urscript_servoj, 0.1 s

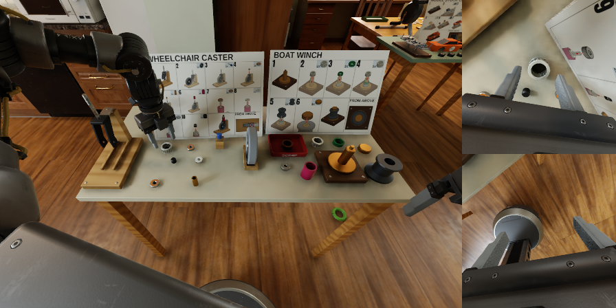R joints 127 52 -107 134 -84 25 170, 392 -324 939, 0 0 -100, 0 -100 0, 110. L joints 119 48 -130 103 -68 14 24, 507 398 831, 0 0 -100, 88 -47 0, 58. Torso joints 593. Base. Head 18 48. Camera 125 24 1287, 64 21 -74, 31 -95 0
servoj([2.2235, 0.9009, -1.8686, 2.3311, -1.4615, 0.4407, 2.9653]) # right
rq_move(0) # right
servoj([2.0706, 0.8300, -2.2748, 1.8039, -1.1866, 0.2499, 0.4190]) # left
rq_move(121) # left
set_torso([0.593])
set_base([0.000, 0.000, 0.0000])
set_head([0.3136, 0.8377])

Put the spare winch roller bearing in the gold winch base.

servoj([2.0545, 0.8317, -2.2668, 1.8022, -1.1846, 0.2393, 0.4192]) # left
set_base([0.000, 0.000, 0.0002])
set_head([0.3123, 0.8382])
